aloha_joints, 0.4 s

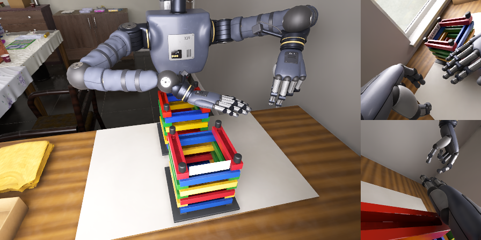R joints 79 36 -85 109 59 -29 25, 537 51 141, 24 41 -88, 44 76 47, 29, tips 56 104 74, 27 143 97, 4 153 102, -17 145 97, -40 123 85. L joints 113 48 -99 94 94 -62 20, 599 186 248, 0 0 -100, -88 48 0, 41, tips 16 -19 124, 24 -74 125, 6 -75 125, -10 -41 66, -21 -39 59. Torso joints 647. Base. Camera 1057 -193 564, -78 15 -61, 20 98 0
[1.974, 0.837, -1.725, 1.643, 1.644, -1.081, 0.346, 0.43, 0.016, -0.019, 0.124, 0.024, -0.074, 0.125, 0.006, -0.075, 0.125, -0.010, -0.041, 0.066, -0.021, -0.039, 0.059, 1.380, 0.634, -1.477, 1.896, 1.026, -0.504, 0.435, 0.31, 0.056, 0.104, 0.074, 0.027, 0.143, 0.097, 0.004, 0.153, 0.102, -0.017, 0.145, 0.097, -0.040, 0.123, 0.085, 0.647, 0.000, 0.000, 0.000]

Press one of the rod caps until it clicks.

[1.968, 0.830, -1.725, 1.625, 1.649, -1.080, 0.335, 0.43, 0.016, -0.019, 0.124, 0.024, -0.075, 0.125, 0.006, -0.075, 0.125, -0.010, -0.041, 0.065, -0.021, -0.039, 0.059, 1.357, 0.620, -1.509, 1.860, 1.003, -0.463, 0.434, 0.31, 0.055, 0.104, 0.074, 0.026, 0.143, 0.097, 0.004, 0.153, 0.101, -0.017, 0.145, 0.097, -0.040, 0.123, 0.085, 0.646, 0.000, 0.000, 0.000]
